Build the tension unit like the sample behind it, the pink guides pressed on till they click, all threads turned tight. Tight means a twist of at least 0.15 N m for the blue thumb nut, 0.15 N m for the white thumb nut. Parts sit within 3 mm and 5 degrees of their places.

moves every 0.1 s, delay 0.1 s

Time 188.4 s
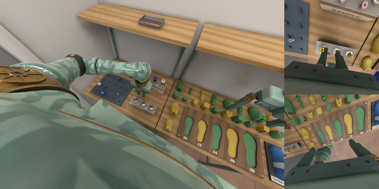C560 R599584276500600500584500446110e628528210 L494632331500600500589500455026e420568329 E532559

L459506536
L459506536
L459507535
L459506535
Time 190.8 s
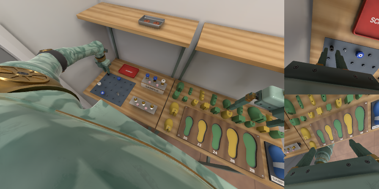C560 R599584276500600500584500446110e628528210 L425645391500600500590500455026e409562326 E532559

L500514499
L500512500
L500510500
L500506500
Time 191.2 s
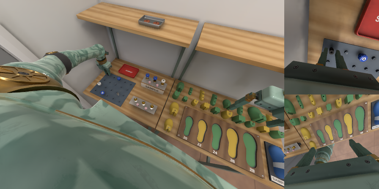C560 R599584276500600500584500446110e628528210 L426650391500600500590500455026e412565326 E532559

hold
hold
L499500499500500500483
hold
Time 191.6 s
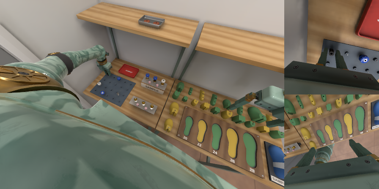C560 R599584276500600500584500446110e628528210 L426651391500600500590500455023e413566326 E532559

hold
L500500500
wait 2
L502491498
L507483494
L518481483
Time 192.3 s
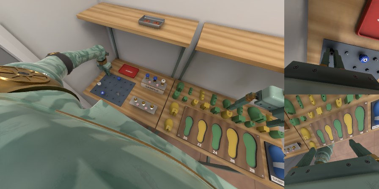C560 R599584276500600500584500446110e628528210 L426650391500600500590500455014e412565326 E532559

L529486471
L537489464
L540491461
L540492461
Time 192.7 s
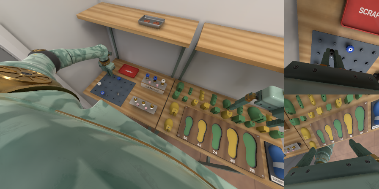C560 R599584276500600500584500446110e628528210 L437644381499600501589501455014e403560323 E532559

L540492461
L540492461
L541492461
L541492462
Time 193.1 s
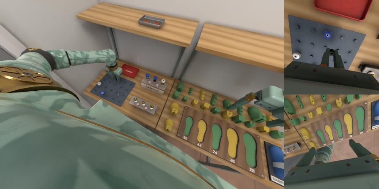C560 R599584276500600500584500446110e628528210 L455640362499600501590501455014e401559322 E532559

L541492462
L540492462
L540491462e518510508
L540491462
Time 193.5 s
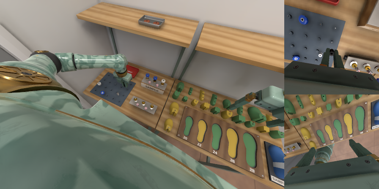C560 R599584276500600500584500446110e628528210 L472637346500600501590501455014e407563324 E532559

L540492462
L540493462
L539492463
L535493466
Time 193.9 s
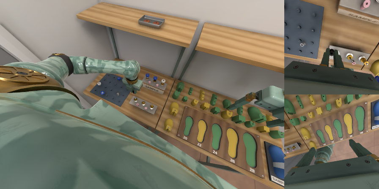C560 R599584276500600500584500446110e628528210 L487634333500600501589501455014e416568327 E532559

L530496471
L522500479
L513503487
L506502494
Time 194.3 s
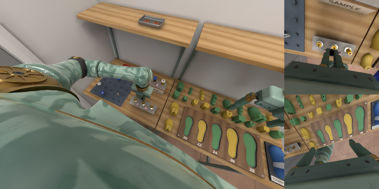C560 R599584276500600500584500446110e627528210 L500632321500600501589501455014e428573329 E532559

hold
hold
hold
L499501500
L499504500
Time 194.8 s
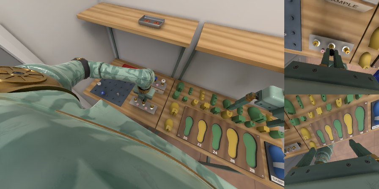C560 R599584276500600500584500446110e628528210 L501633319500600500589500455014e430574329 E532559

L499505500
L500505499
L500505499
L499505500499500499500
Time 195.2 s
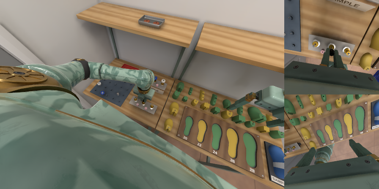C560 R599584276500600500584500446110e628528210 L501635319500600500590500455014e430575328 E532559

L499505500498500497500
L499505500
L499505500499500497500
L499505501
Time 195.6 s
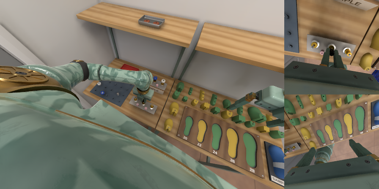C560 R599584276500600500584500446110e628528210 L501637319503600498590497456014e427576327 E532559

L499505500500500500500
L499505500501500502500
L500506500502500503500
L500506500502500503500
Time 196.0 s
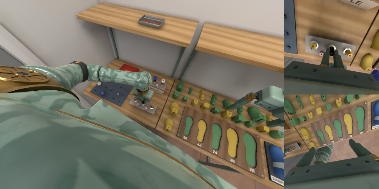C560 R599584276500600500584500446110e627528210 L501639319503600499589497455014e428577326 E532559

L500504500501500502500
L500502500500500501510
L500501500500500501508
hold
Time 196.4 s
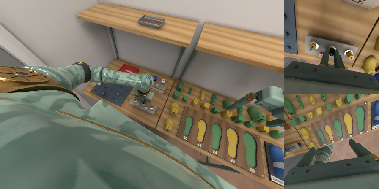C560 R599584276500600500584500446110e628528210 L501641319500600500590500455024e429577326 E532559

hold
hold
hold
L500491499
L499481500500499500504
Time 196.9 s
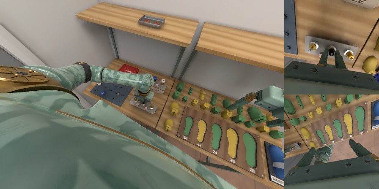C560 R599584276500600500584500446110e628528210 L501640319499600500590501455022e430577326 E532559

L492473503500495500500
L482473508500490500500
L470485514500486500500
L460501518500484500500
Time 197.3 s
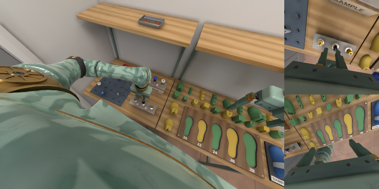C560 R599584276500600500584500446110e627528210 L496631321500600500593500464026e426572329 E532559

L455510520500483500500
L454512521500483500500
L454512521500483500500
L455512521500483500500
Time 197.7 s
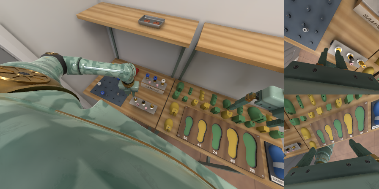C560 R599584276500600500584500446110e628528210 L475635331500600500600500491026e405562323 E532559

L455513521500483500500
L457514519500484500500
L463515517501486500500
L471516513501488500500
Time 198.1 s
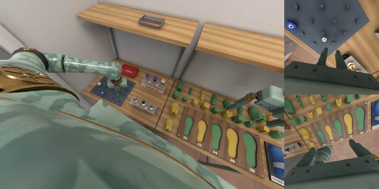C560 R599584276500600500584500446110e628528210 L458641339500600500599500515026e396555319 E532559

L482515508500492500500
L491512504500495500500
L497507501
hold
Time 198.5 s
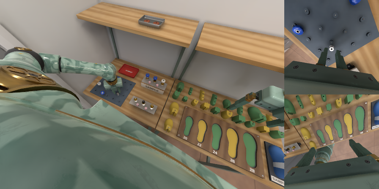C560 R599584276500600500584500446110e628528210 L453647342500600500597500523026e395555317 E532559

hold
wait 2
L500505501
L500511501
L499514500
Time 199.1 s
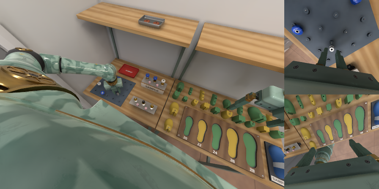C560 R599584276500600500584500446110e628528210 L453648342500600500597500523026e395557318 E532559

L499512500
L500509500
L500506500
hold
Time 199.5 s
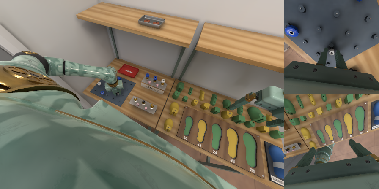C560 R599584276500600500584500446110e628528210 L453653342500600500597500523026e397559318 E532559

hold
L500500499500500500483
hold
hold
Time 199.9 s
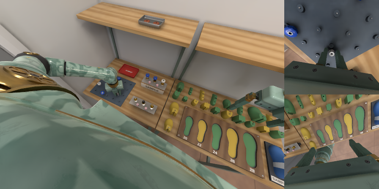C560 R599584276500600500584500446110e628528210 L452653342500600500597500523024e397559318 E532559

L500499500
hold
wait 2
L503492498500503500500
L507484496500507500500
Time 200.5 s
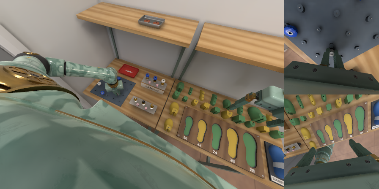C560 R599584276500600500584500446110e628528210 L453652342500600500598500522014e396559318 E532559

L518479492500513500500
L530478487500518500500
L538478482500521500500
L541478481500523500500
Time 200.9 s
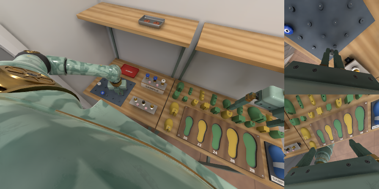C560 R599584276500600500584500446110e628528210 L464643337500600500600500498014e399560320 E532559

L541478481500523501500
L540479481500523501500
L536482483500520500500
L530486486499516500500
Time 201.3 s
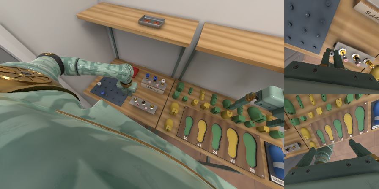C560 R599584276500600500584500446110e628528210 L479636330500600501595501469014e407564323 E532559

L522492490499511500500
L514498494500507500500
L507500497
hold
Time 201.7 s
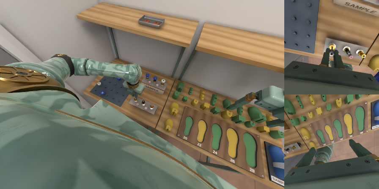C560 R599584276500600500584500446110e627528210 L487633326499600500589501455014e415568326 E532559

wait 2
L499501500
L499504499
L499505499
L500505500
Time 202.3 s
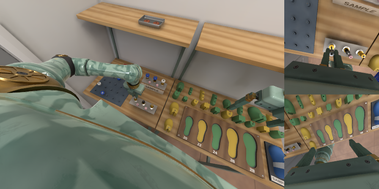C560 R599584276500600500584500446110e628528210 L487634326500600500590501455014e416568326 E532559

L500505500500500499500
L500505500499500498500
L499505500499500498500
L499505500499500497500
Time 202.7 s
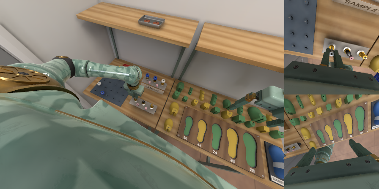C560 R599584276500600500584500446110e627528210 L487636326501600500589499455014e415569326 E532559

L499506500499500497500
L499505500
L499505500
L499505500501500502500
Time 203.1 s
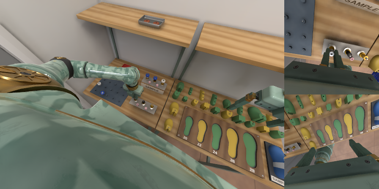C560 R599584276500600500584500446110e627528210 L487638326504600498589495455014e413570324 E532559

L500506500501500503500
L500505500502500504500
L500504500
L500502499501500501510
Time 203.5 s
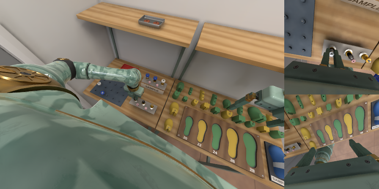C560 R599584276500600500584500446110e628528210 L487641326500600500589500455014e416572325 E532559

L500501499500500500508
hold
hold
hold
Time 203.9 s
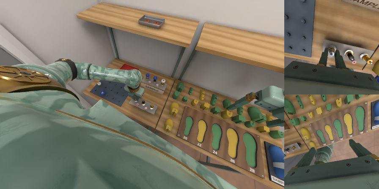C560 R599584276500600500584500446110e628528210 L487641326500600500590500455022e416572325 E532559

hold
L500491500
L498482501500500500516
L487478506
L474482513
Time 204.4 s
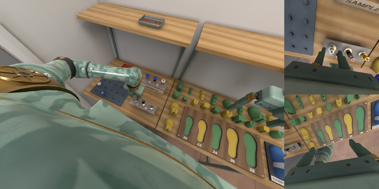C560 R599584276500600500584500446110e627528210 L485635327500600500589500455038e414568326 E532559

L462492519
L455502522
L453506524
L453507525
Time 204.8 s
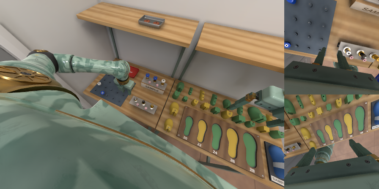C560 R599584276500600500584500446110e628528210 L468635336500600500589500455038e400558322 E532559

L453506525
L453506524
L453506524
L453506524
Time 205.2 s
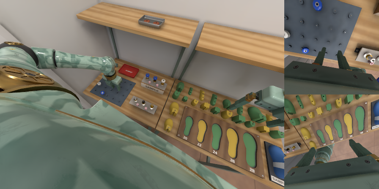C560 R599584276500600500584500446110e628528210 L451637345500600500590500455038e393550318 E532559

L453506525
L453507524
L453506524
L454506523
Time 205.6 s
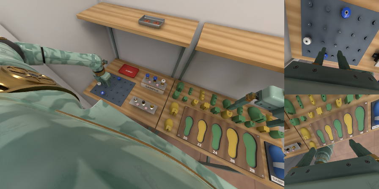C560 R599584276500600500584500446110e628528210 L428641357500600500590500455038e388543314 E532559

L459507521
L465508518
L476507512
L486506507
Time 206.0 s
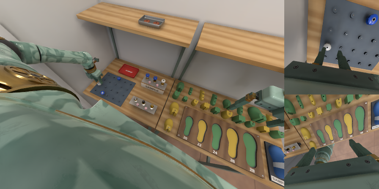C560 R599584276500600500584500446110e628528210 L414644364500600500590500455038e388543314 E532559

L494504503
hold
hold
hold
L500506499
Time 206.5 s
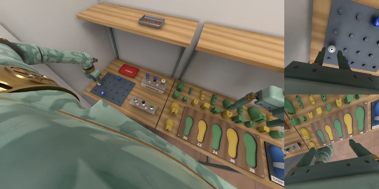C560 R599584276500600500584500446110e628528210 L412645365500600500590500455038e388544314 E532559

L500512499
L500514499
L500512500
L500509500
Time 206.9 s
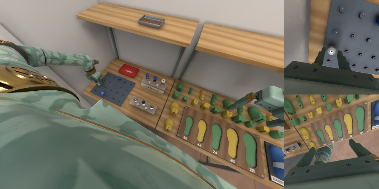C560 R599584276500600500584500446110e628528210 L412650365500600500590500455038e390548315 E532559

L501506500
L500503500
hold
hold
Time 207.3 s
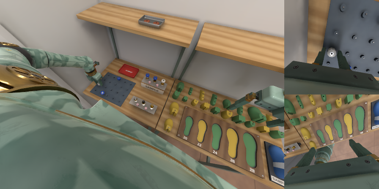C560 R599584276500600500584500446110e628528210 L412652365500600500590500455038e390549315 E532559

L500499500500500500481
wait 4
L500499499500500500490
hold
hold
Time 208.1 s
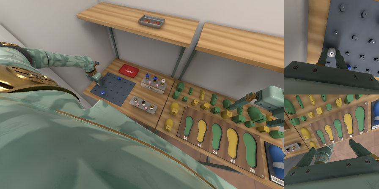C560 R599584276500600500584500446110e628528210 L412652365500600500590500455026e390549315 E532559

L500500500
L500498500
L503490498500499500500
L508482496500497500500
L523481488500495500500
L537485480500493500500
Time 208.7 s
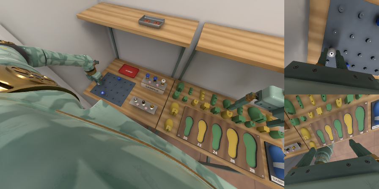C560 R599584276500600500584500446110e628528210 L414648364500600500590500457026e389546315 E532559

L546488475500491500500
L549489474499491499500
L550489474499491499500
L550489474499490500500
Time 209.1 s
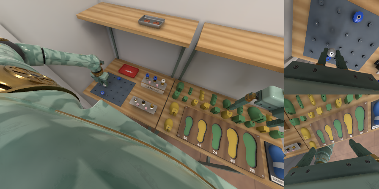C560 R599584276500600500584500446110e628528210 L431642355500600500595501468026e389545315 E532559

L550489474500490500500
L551489474500491500500
L550490474500491499500
L550490475500490499500e522520513
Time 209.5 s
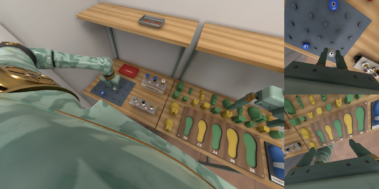C560 R599584276500600500584500446110e628528210 L452638344499600500598501481026e393551318 E532559

L549489474499490500500
L550489474499490500500
L550490473500490500500
L550489474500491500500
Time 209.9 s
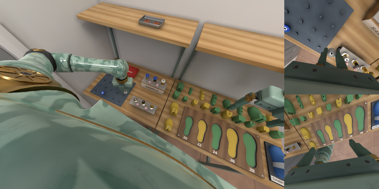C560 R599584276500600500584500446110e628528210 L476633332500600500600500497026e408563325 E532559

L549489474500491500500
L549489474500490500500
L550490474500490499500
L549492475499491499500
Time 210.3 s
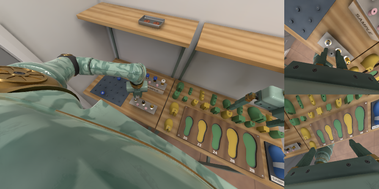C560 R599584276500600500584500446110e628528210 L497628321499600500599501510026e428571330 E532559

L543501478499492500500
L534510481500493500500
L521515488500495499500
L509515495500496499500
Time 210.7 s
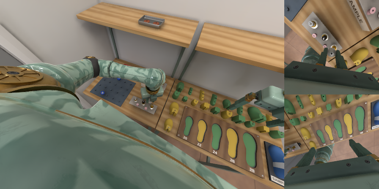C560 R599584276500600500584500446110e627528210 L514630313499600500598501521026e444576330 E532559

L502509499
hold
hold
hold
